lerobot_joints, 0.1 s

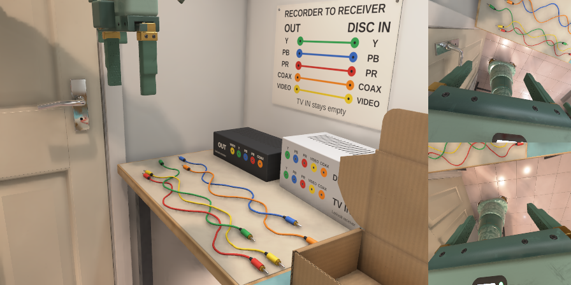R joints 76 43 -89 103 -134 100 -151, 430 -201 313, 0 0 -100, 0 -100 0, 110. L joints 67 16 -52 67 106 -135 88, 548 155 373, 0 0 -100, 0 -100 0, 110. Torso joints 566. Base. Camera 192 -739 384, 57 77 -28, 81 -59 1
{"right_j1.pos": 75.7, "right_j2.pos": 43.3, "right_j3.pos": -89.1, "right_j4.pos": 102.7, "right_j5.pos": -133.7, "right_j6.pos": 100.2, "right_j7.pos": -150.9, "right_grip.pos": 100, "left_j1.pos": 66.6, "left_j2.pos": 16.3, "left_j3.pos": -52.1, "left_j4.pos": 66.9, "left_j5.pos": 105.7, "left_j6.pos": -134.9, "left_j7.pos": 88.1, "left_grip.pos": 100, "t1.pos": 565.7, "forward.pos": 0.0, "left.pos": 0.0, "turn_left.pos": 0.0}

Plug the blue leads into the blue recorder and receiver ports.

{"right_j1.pos": 75.6, "right_j2.pos": 43.3, "right_j3.pos": -89.1, "right_j4.pos": 102.5, "right_j5.pos": -133.7, "right_j6.pos": 100.2, "right_j7.pos": -151.0, "right_grip.pos": 100, "left_j1.pos": 66.6, "left_j2.pos": 16.1, "left_j3.pos": -52.0, "left_j4.pos": 66.6, "left_j5.pos": 105.6, "left_j6.pos": -134.9, "left_j7.pos": 87.9, "left_grip.pos": 100, "t1.pos": 565.7, "forward.pos": 10.1, "left.pos": -6.6, "turn_left.pos": 0.3}
